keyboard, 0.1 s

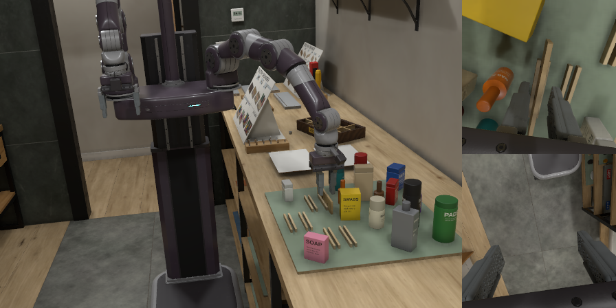R -377 389 1524, 0 100 0, 99 0 11, 94. L 252 642 1388, 0 100 0, -99 0 -11, 26. Base. Camera 705, -2 34 94, 100 7 0

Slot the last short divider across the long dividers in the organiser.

L> f5
